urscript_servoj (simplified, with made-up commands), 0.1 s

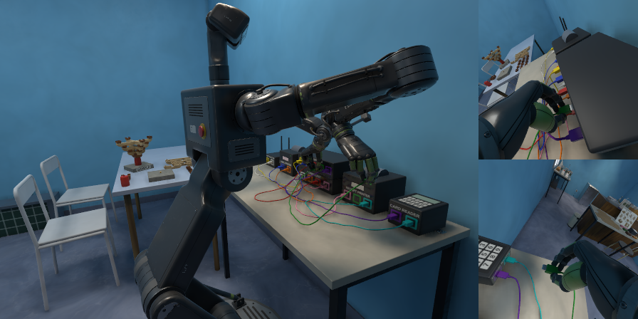R joints 112 48 -123 128 -92 110 10, 344 -311 186, 14 -12 -98, -36 -93 6, 10, tips 15 35 124, 24 60 125, 6 58 125, -11 43 56, -22 42 51. L joints 90 -1 -111 76 -104 107 -13, 498 41 116, 17 6 -98, -6 -100 -7, 9, tips 16 -34 124, 24 -59 125, 6 -56 125, -10 -43 56, -22 -42 51. Torso joints 427. Base. Camera -351 -751 444, 48 84 -24, 86 -51 -5
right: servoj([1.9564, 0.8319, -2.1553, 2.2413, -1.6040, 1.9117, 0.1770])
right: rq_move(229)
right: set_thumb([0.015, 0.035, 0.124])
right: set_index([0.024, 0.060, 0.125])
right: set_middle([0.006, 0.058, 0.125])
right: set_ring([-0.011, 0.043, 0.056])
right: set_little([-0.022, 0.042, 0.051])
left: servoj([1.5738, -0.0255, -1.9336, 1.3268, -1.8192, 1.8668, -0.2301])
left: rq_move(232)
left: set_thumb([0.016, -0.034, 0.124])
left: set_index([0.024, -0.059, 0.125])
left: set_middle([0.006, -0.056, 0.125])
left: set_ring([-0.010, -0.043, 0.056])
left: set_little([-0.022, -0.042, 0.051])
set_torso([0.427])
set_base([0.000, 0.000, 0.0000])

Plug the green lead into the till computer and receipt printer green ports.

right: servoj([1.9576, 0.8325, -2.1549, 2.2416, -1.6028, 1.9124, 0.1766])
right: rq_move(255)
right: set_thumb([0.017, 0.052, 0.118])
right: set_index([0.023, 0.051, 0.122])
right: set_middle([0.006, 0.051, 0.122])
right: set_ring([-0.011, 0.044, 0.055])
right: set_little([-0.021, 0.041, 0.052])
left: servoj([1.5535, -0.0255, -1.9026, 1.3030, -1.8535, 1.8862, -0.2532])
left: rq_move(255)
left: set_thumb([0.018, -0.058, 0.114])
left: set_index([0.022, -0.047, 0.120])
left: set_middle([0.005, -0.045, 0.119])
left: set_ring([-0.010, -0.042, 0.056])
set_base([0.000, 0.000, -0.0003])
